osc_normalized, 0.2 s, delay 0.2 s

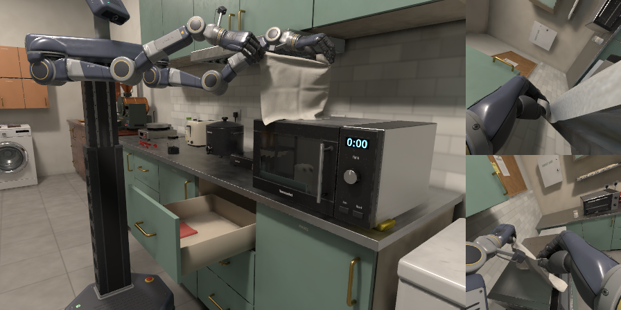R 597 387 1425, 16 84 -52, 99 -12 11, 0, tips 13 43 125, 22 51 126, 4 51 127, -13 47 121, -27 49 109. L 741 587 1400, 51 45 -73, -84 9 -53, 0, tips 15 -40 125, 18 -51 126, 4 -49 126, -12 -47 122, -28 -49 109. Camera 1411 -347 1271, -78 59 -19, 60 80 0

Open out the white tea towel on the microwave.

[0.089, -0.076, 0.129, 0.063, -0.055, -0.036, 1.00, 0.000, 0.000, 0.000, 0.000, 0.000, 0.000, 0.000, 0.000, 0.000, 0.000, 0.000, 0.000, 0.000, 0.000, 0.000, 0.081, -0.068, 0.130, 0.079, -0.004, -0.045, 1.00, 0.000, 0.000, 0.000, 0.000, 0.000, 0.000, 0.000, 0.000, 0.000, 0.000, 0.000, 0.000, 0.000, 0.000, 0.000]
